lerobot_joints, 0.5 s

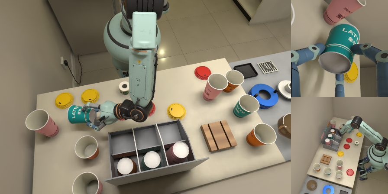R joints 32 46 101 -65 66 -138, 250 -437 108, -60 -64 -48, -80 53 29, 58, tips 0 -38 146, 29 17 146, -34 20 146. Torso joints 280. Base. Camera 637 -426 823, -39 28 -88, 58 82 0
{"j1.pos": 32.5, "j2.pos": 46.3, "j3.pos": 101.4, "j4.pos": -65.2, "j5.pos": 65.6, "j6.pos": -138.2, "grip.pos": 41, "thumb_x.pos": 0.0, "thumb_y.pos": -38.4, "thumb_z.pos": 146.2, "index_x.pos": 29.0, "index_y.pos": 16.9, "index_z.pos": 146.0, "middle_x.pos": -33.8, "middle_y.pos": 20.0, "middle_z.pos": 146.3, "t1.pos": 280.1, "forward.pos": 0.0, "left.pos": 0.0, "turn_left.pos": 0.0}

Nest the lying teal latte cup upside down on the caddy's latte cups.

{"j1.pos": 31.5, "j2.pos": 38.9, "j3.pos": 93.6, "j4.pos": -44.6, "j5.pos": 65.2, "j6.pos": -142.4, "grip.pos": 30, "thumb_x.pos": 0.0, "thumb_y.pos": -33.4, "thumb_z.pos": 145.2, "index_x.pos": 28.0, "index_y.pos": 15.8, "index_z.pos": 146.0, "middle_x.pos": -28.8, "middle_y.pos": 13.7, "middle_z.pos": 145.2, "t1.pos": 280.1, "forward.pos": -0.1, "left.pos": 0.0, "turn_left.pos": 0.0}
